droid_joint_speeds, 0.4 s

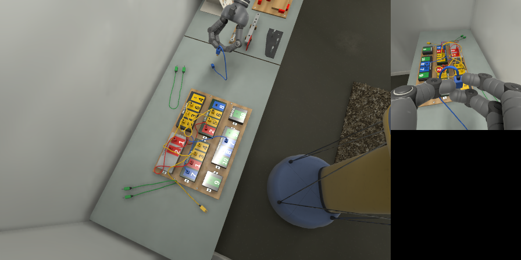R joints 39 82 -47 106 -42 23 149, 722 -460 1193, 39 68 -62, 86 -52 -2, 0, tips 0 -11 160, 15 19 161, -15 0 158. Torso joints 942. Base. Camera 753 169 2005, 6 -32 -95, -100 -5 -5

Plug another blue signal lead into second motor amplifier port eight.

[-0.09, -0.21, -0.09, 0.04, 0.08, -0.24, -0.03, 1.00, 0.000, -0.003, 0.001, 0.000, 0.000, 0.000, 0.000, 0.000, 0.000, -0.001, 0.000, 0.000, 0.000]
